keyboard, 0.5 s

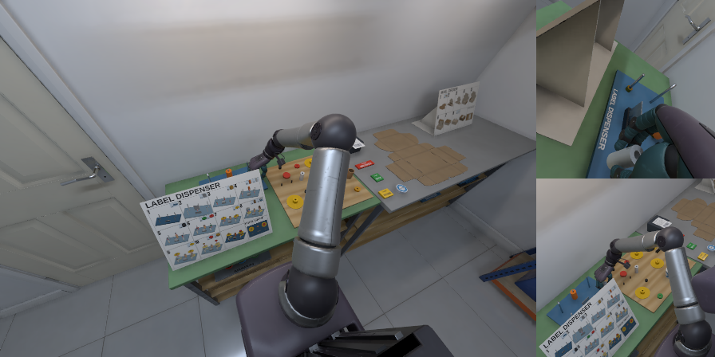R -49 657 588, 0 100 0, -98 0 -21, 15, tips 15 31 124, 24 61 125, 7 61 125, -10 41 57, -22 42 52. Base. Camera 763, 0 75 67, 100 0 0

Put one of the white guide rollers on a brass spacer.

> a57 r10 s14 q19 x15 ring -1 1 -1 little 0 0 -1
